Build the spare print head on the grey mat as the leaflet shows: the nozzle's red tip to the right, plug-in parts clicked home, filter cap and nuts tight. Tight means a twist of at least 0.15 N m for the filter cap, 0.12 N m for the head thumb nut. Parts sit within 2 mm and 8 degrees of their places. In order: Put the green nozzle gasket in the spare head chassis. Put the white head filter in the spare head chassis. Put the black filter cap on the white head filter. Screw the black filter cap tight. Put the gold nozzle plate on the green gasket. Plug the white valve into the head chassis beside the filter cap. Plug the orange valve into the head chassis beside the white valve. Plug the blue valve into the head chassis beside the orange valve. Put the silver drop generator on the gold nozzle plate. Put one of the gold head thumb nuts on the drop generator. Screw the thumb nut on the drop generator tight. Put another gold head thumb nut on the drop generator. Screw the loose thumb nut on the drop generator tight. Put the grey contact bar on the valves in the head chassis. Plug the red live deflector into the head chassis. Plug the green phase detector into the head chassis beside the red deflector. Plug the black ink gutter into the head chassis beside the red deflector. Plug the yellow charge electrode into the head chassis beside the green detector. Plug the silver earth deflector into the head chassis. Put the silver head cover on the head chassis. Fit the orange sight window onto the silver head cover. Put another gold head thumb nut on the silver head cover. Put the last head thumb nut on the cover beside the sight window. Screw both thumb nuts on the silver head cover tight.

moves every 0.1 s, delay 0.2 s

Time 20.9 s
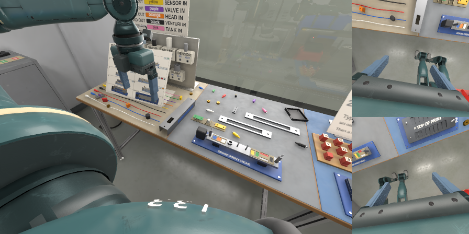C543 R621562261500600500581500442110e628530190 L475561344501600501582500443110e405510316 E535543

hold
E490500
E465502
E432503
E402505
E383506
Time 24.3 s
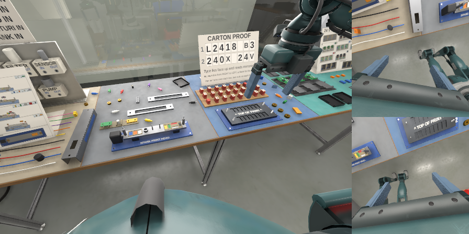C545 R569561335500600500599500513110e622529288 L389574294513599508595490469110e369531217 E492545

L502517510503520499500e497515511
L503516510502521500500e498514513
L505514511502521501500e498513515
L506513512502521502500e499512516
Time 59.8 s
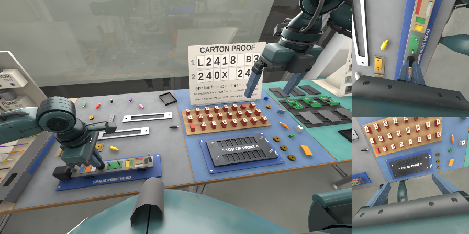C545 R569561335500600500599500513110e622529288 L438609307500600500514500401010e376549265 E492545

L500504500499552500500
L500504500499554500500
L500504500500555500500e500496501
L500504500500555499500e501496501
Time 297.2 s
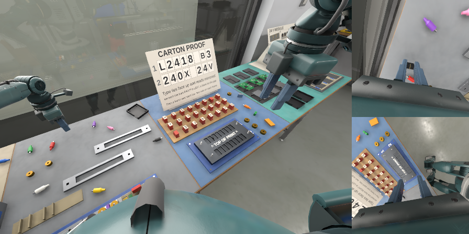C545 R563558322500600501516501401036e623529286 L380614353500600500571500429019e385543279 E492545

L499472500500500501500
L500481500
L500491500
L500497500
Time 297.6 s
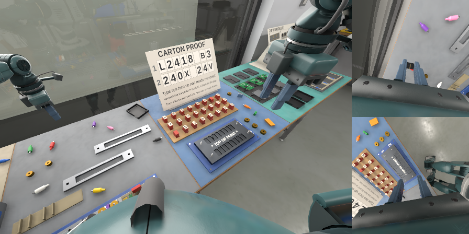C545 R563558322500600501516501401036e623529286 L380600353500600500571500429019e384538278 E492545

hold
hold
B499500501
B498497507
B495490517
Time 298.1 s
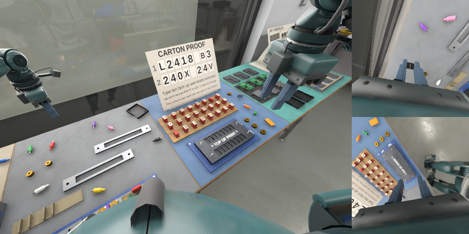C545 R563558322500600501516501401036e623529286 L380598353500600500571500429019e384538278 E492545

B492483530
B490476541
B488471549
B486468554
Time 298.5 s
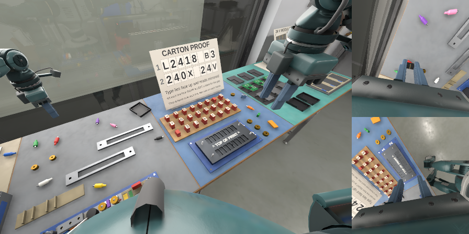C545 R563558322500600501516501401036e623529286 L380598353500600500571500429019e384538278 E492545

B486467557
B486468557
B487469555
B488472550
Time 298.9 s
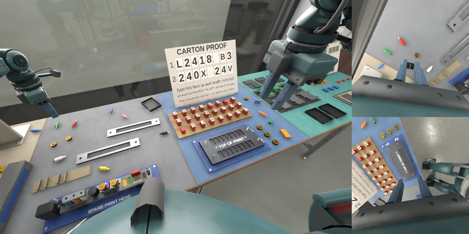C545 R563558322500600501516501401036e623529289 L380598353500600501571501429019e385538275 E492545

B490476541
L500501501499500500500 B492482531
B495489520
hold
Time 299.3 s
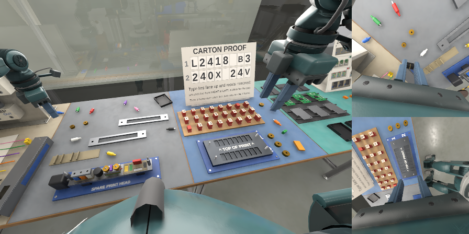C545 R562558322500600501516501401036e623529287 L380598353500600500571500429019e385538277 E492545

hold
L499500500
hold
hold
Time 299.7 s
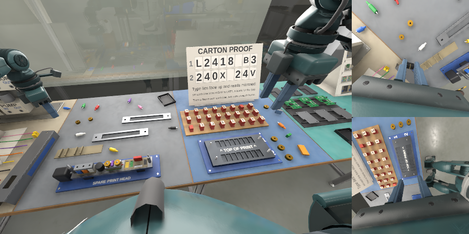C545 R563558322500600501516501401036e623529286 L380598353500600500571500429019e385538278 E492545

hold
hold
R512509504500506500500
R525519509500513500500
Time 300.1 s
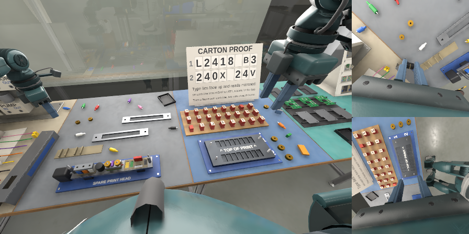C545 R563558322500600501515501401036e623529286 L380598353500600500571500429019e385538278 E492545

R536528514500520500500
R544534517500524500500
R547537518500526500500
R548538518500526500500
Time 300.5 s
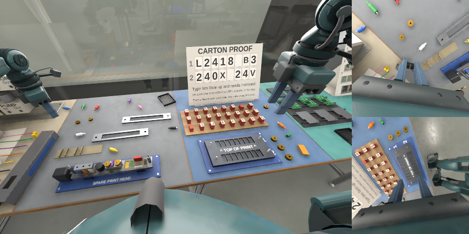C545 R578569327500600500487500401036e629535277 L380598353500600500571500429019e385538278 E492545

R549538518500526500500
R548537518501526499500
R548537518501526499500
R549538518501527500500
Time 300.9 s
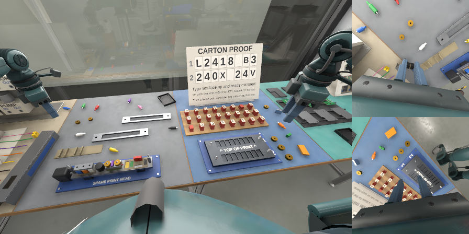C545 R599586335500600500449500414036e632540269 L380598353500600500571500429019e384538278 E492545

R548538519501526500500
R547537518500526499500
R540535516500523499500
R533532513501519500500
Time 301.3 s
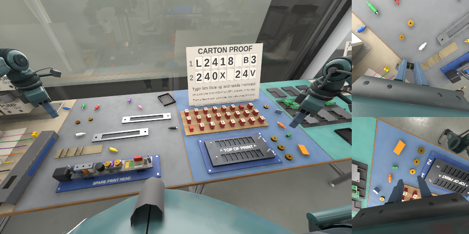C545 R620603343500600499419500441036e632542270 L380598353500600500571500429019e384538278 E492545

R519526509501511500500e497502510
R506519504e498500507
R500511502
R500505501
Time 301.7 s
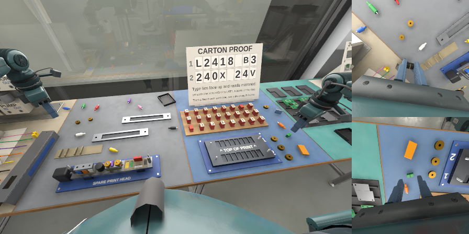C545 R630615347500600499410500457036e630543274 L380598353500600500571500429019e384538278 E492545

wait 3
R500500500
hold
hold
R499512502
R498523505
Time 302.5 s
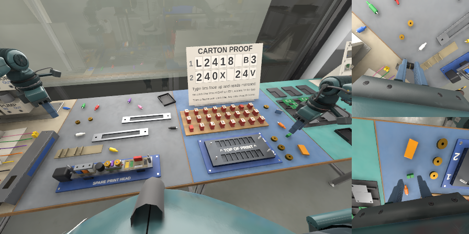C545 R630616347500600500410500456036e630543274 L380598353500600500571500429019e385538278 E492545

R498525504
R500519502
R500510500
hold
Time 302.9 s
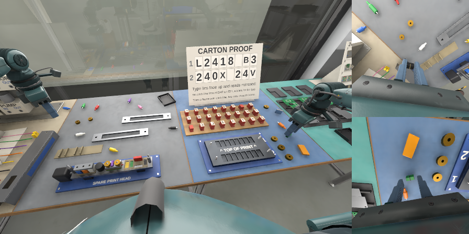C545 R629626348500600500410500456036e628546278 L380598353500600500571500429019e385538278 E492545

hold
hold
R500500500500500500464
hold
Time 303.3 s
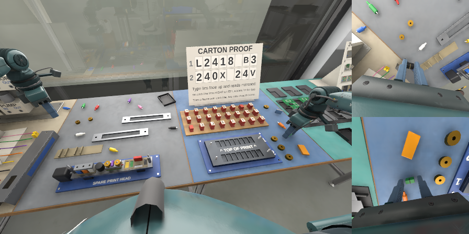C545 R629626348500600500410500456036e628546278 L380598353500600500571500429019e385538278 E492545

hold
hold
hold
hold
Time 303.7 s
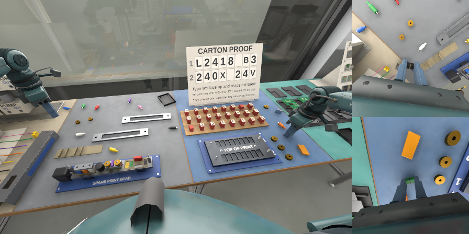C545 R629626348500600500410500456021e628546278 L380598353500600500571500429019e385538278 E492545

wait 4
R500485501
R499470500
R496461499500496500500
R490460498500492500500
R470473493500490500500
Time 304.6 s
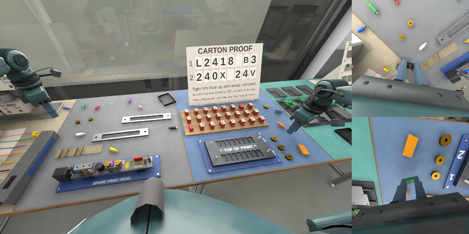C545 R628613348500600500412500453021e630543275 L380598353500600500571500429019e385538278 E492545

R449488488499488500500
R440495486499487500500
R438496486500487501500
R437497485500487501500e497498510
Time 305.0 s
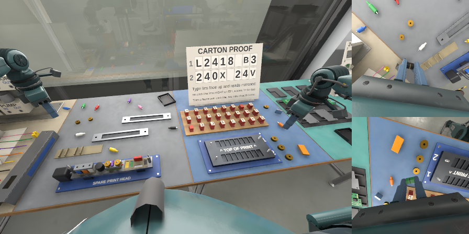C545 R610607344501600500421501439021e631542273 L380598353500600500571500429019e385538278 E492545

R437497485499487501500e493498517
R437496486499487501500e491498522
R437497485499488500500e487499526
R437496485500488500500e483500530
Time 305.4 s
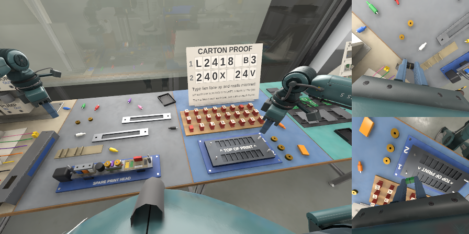C545 R582606338500600500435500424021e628541279 L380598353500600500571500429019e385538278 E492545

R437496485500487501500e479499534
R438496485499487501500e474498536
R438496485499487500500e468498539
R438496486500487500500e463499539
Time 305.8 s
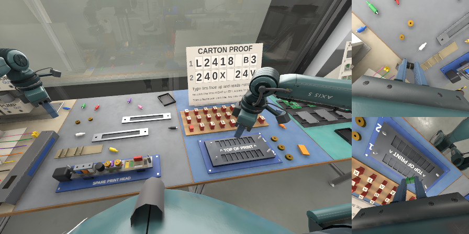C545 R554604331501600500451500413021e618541295 L380598353500600500571500429019e385538278 E492545

R438496486500487501500e458500537
R438496486500488501500e454499534
R438496486500488501500e448500532
R438496485500487501500e443500527
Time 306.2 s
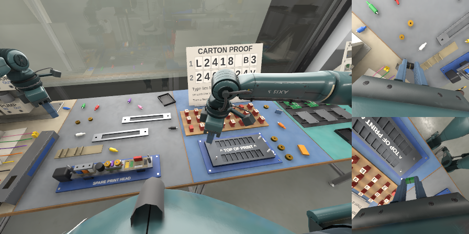C545 R526602325501600500469500405021e599540311 L380598353500600500571500429019e384538278 E492545

R438496485500487501500e441499522
R438496486500487500500e439499517
R438496486500487500500e439500511
R438496485500487501500e439500505
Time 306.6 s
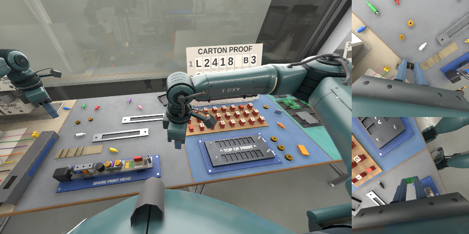C545 R498601318501600500488500401021e572541322 L380599353500600500571500429019e385538278 E492545

R440496486501488501500e440499500
R446498488501489501500e446500496
R454502489500490501500e455503493
R469511493500493501500e470505494
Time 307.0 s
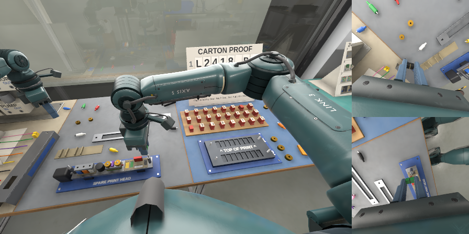C545 R472599312501600500507500400021e545541322 L380599353500600500571500429019e385538278 E492545

R482519497500496501500e482509495 Le500501500
R492521499e491513497
R498518500e498511499
R500512500
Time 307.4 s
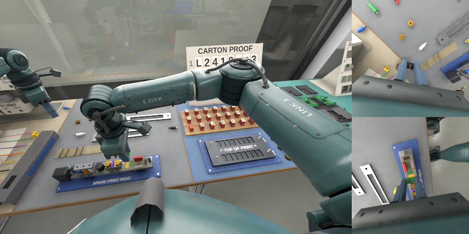C545 R462607310500600500514500401021e536545320 L380599353500600500571500429019e385539278 E492545

R501506501
hold
hold
hold
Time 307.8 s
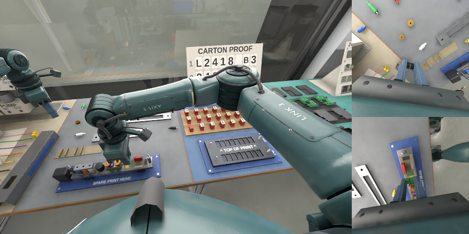C545 R462609310500600500514500401021e536546320 L380598353500600500571500429019e385538278 E492545

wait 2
R501506500
R501511500
R501512500
R501511500
R500507500
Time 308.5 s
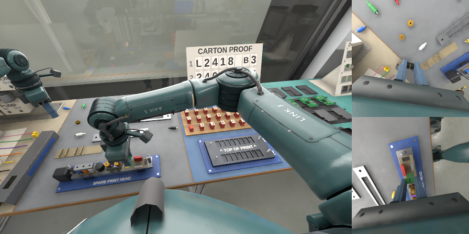C545 R463612310500600500514500401021e536548319 L380598353500600500571500429019e385538278 E492545

R500503500
hold
hold
hold
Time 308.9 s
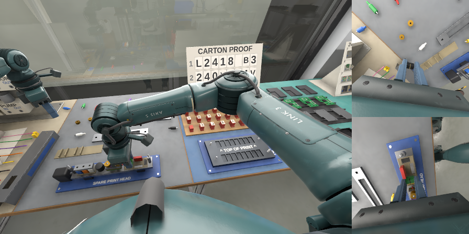C545 R463615310500600500514500401021e536549319 L380598353500600500571500429019e385538278 E492545

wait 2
R500502500500499500500
R500503500
R500504500
R500504500
R500504500
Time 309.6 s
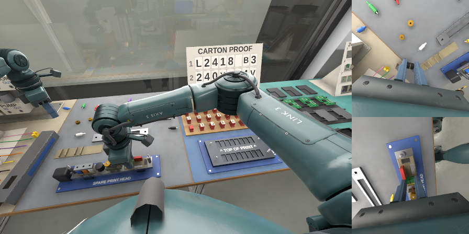C545 R463616310500600500515500401021e536549319 L380598353500600500571500429019e385538278 E492545

R500505500
R500507500
R500510500
R500513500
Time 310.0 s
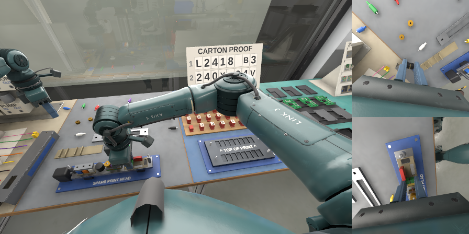C545 R463617310500600500515500401021e536550319 L380598353500600500571500429019e384538279 E492545

R500514500
hold
hold
R500509500
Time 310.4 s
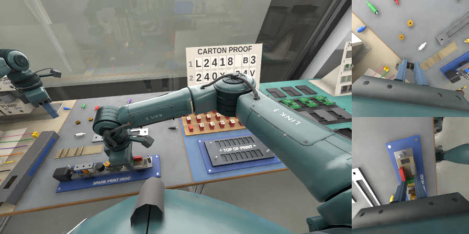C545 R462617310500600500515500401021e535550320 L380598353500600500571500429019e384538279 E492545

R500505500
R500501500
R500498500
hold
